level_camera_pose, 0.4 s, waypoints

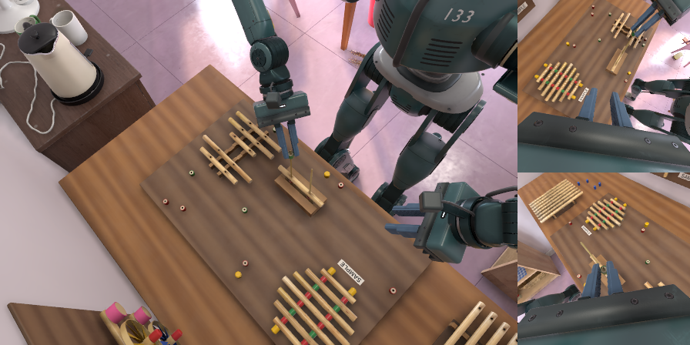R -2 693 361, 16 72 -68, -97 1 -22, 12. L 177 606 173, -50 82 28, 49 0 87, 25. Base. Camera 1721, -9 91 41, 99 10 0
R500673340516572432403501478012 L544652293450582528549500587025 B500500500

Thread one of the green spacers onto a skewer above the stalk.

R500691340516572433403500477000 L544651293
